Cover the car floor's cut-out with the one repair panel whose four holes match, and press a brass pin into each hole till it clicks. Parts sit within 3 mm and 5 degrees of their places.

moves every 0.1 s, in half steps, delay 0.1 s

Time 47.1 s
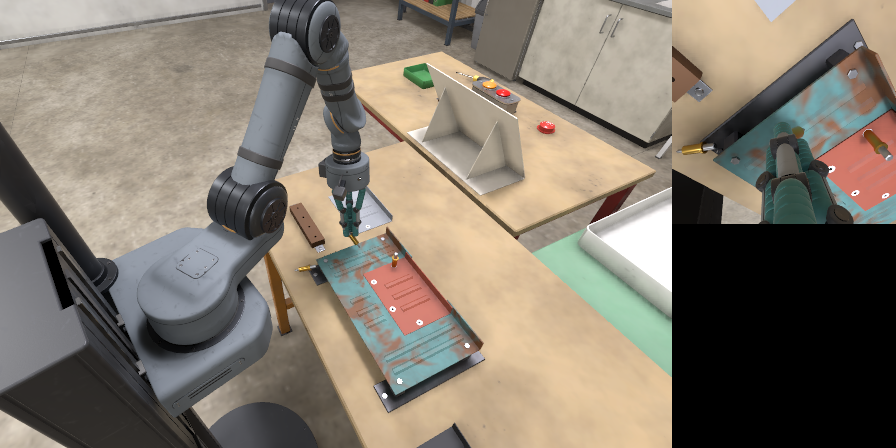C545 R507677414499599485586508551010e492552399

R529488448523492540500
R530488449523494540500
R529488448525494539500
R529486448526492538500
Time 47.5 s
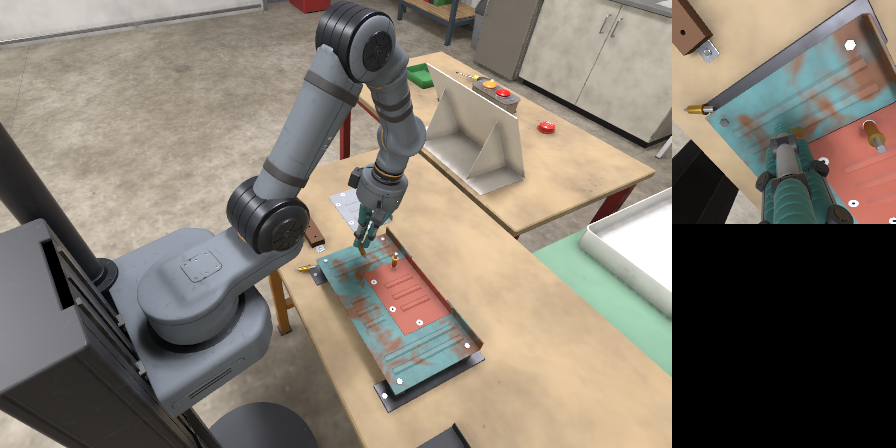C545 R513674402471596500578524558010e511553382

R531484447528494539500
R531486447526494538500
R528494453523494533500
R521504463518496526500
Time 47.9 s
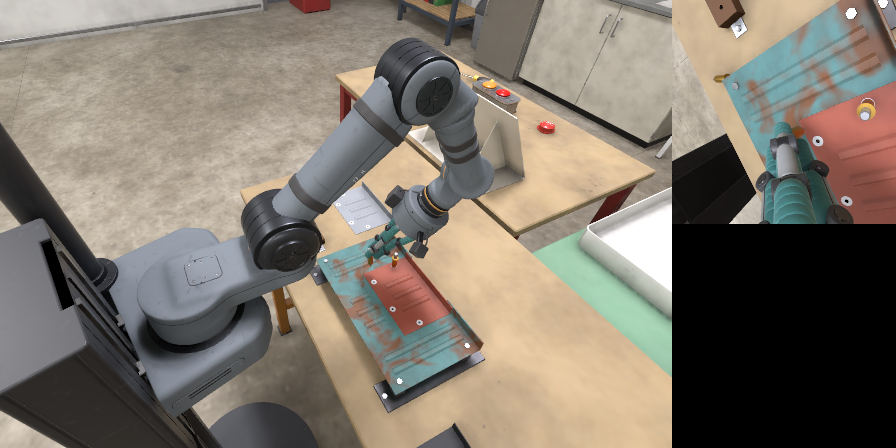C545 R520671390445582516567532567010e529563366

R511520478511498516500
R505532489
R500524497500500500500
hold
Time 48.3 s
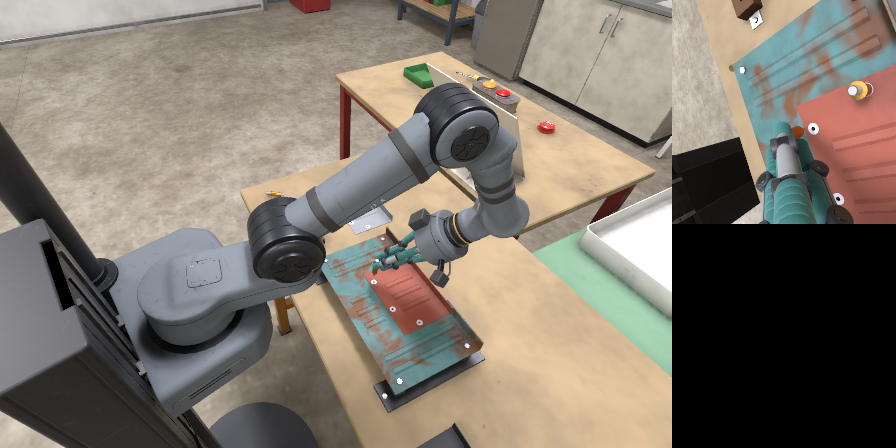C545 R522675386437574521563534570010e536570362

R499502498
R502500499500500500500
hold
R500500500
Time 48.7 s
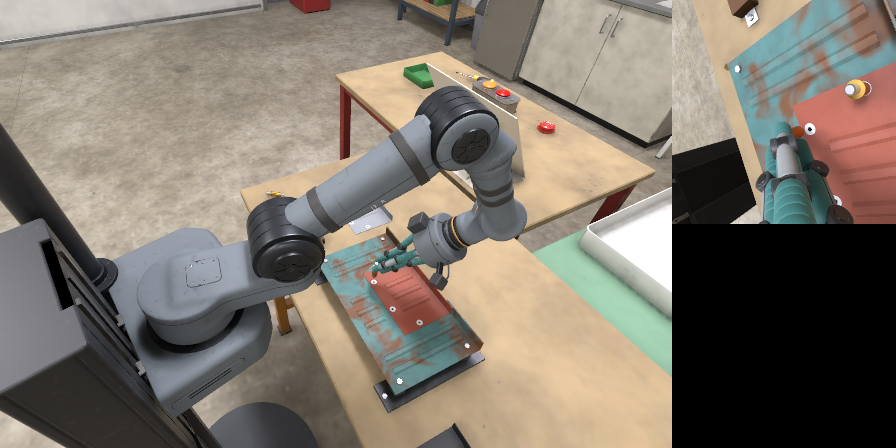C545 R522676386437575521563533570010e537571362

hold
R497504500502500499500
R497510500
R499512498502502499500
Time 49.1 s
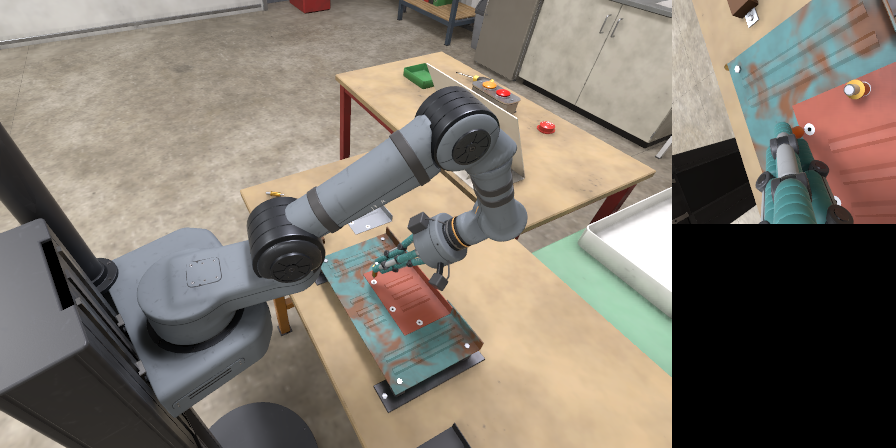C545 R522676386437575522563533570010e537571362

R499510498503502498500
R499510498
R500510500
R500512500
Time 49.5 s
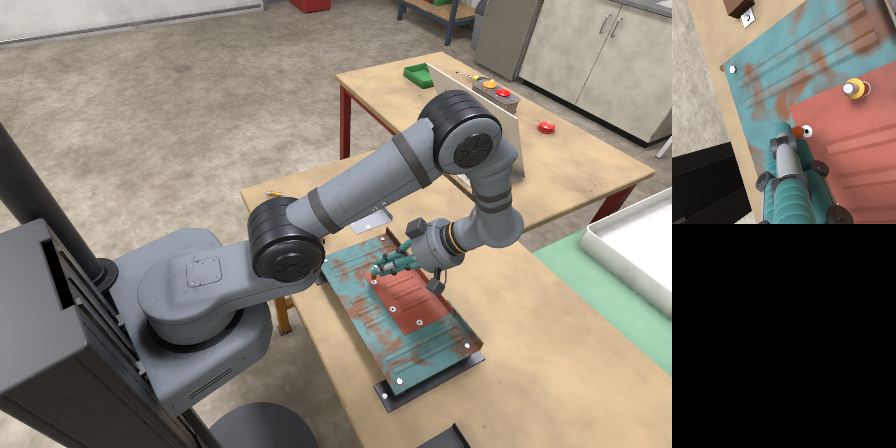C545 R521679385438575523564531570010e538572361

R500514500
R500520500
R501500502500500500500
R501498502499500498500
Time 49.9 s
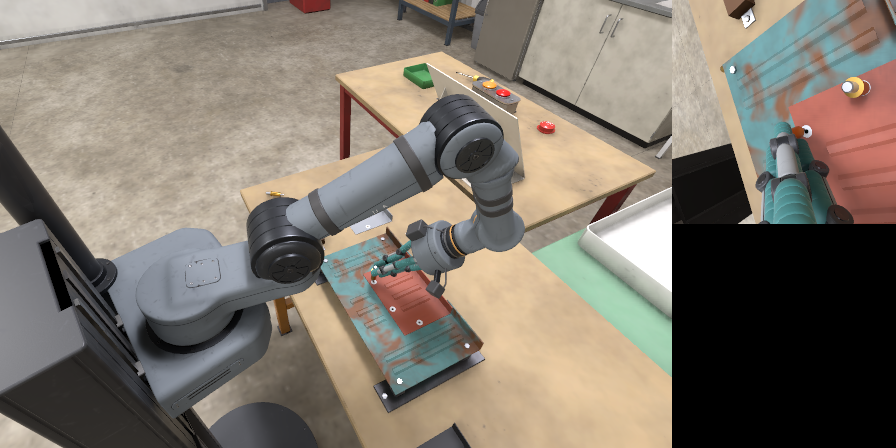C545 R521679385437574524564532570011e539573361

hold
hold
hold
hold
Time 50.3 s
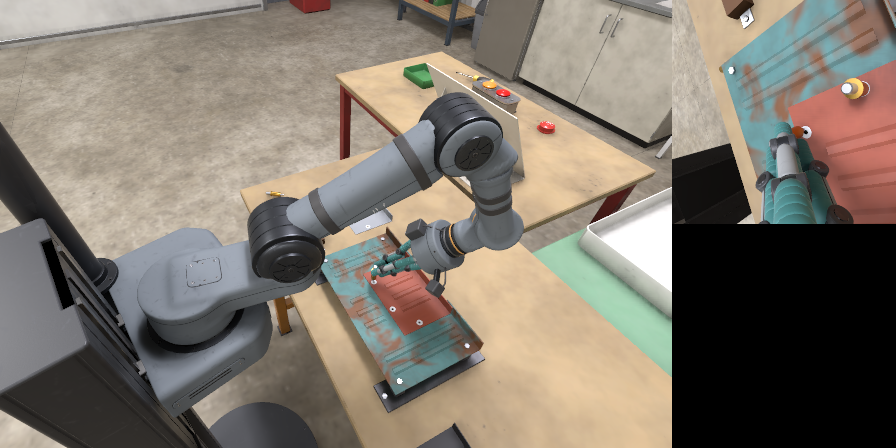C545 R521679386438574524564531570010e538572361

R501498502499500498500
hold
hold
R499498498
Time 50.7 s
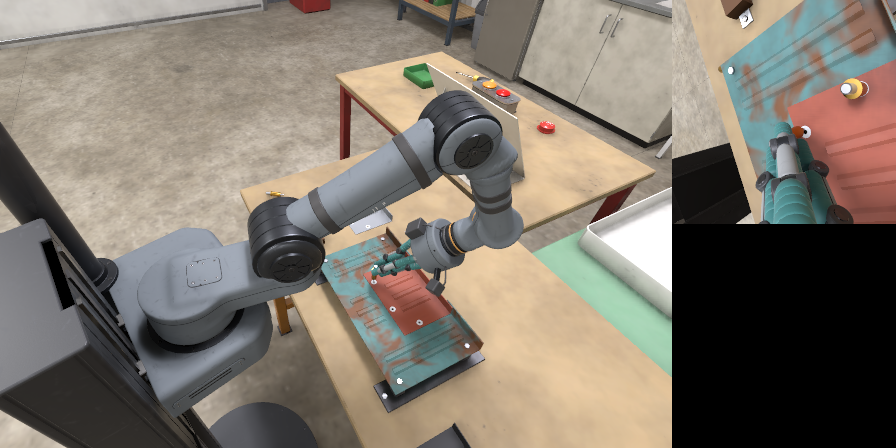C545 R521679386438575523565531570010e538572361

hold
hold
R502500499
R504502499497498500500
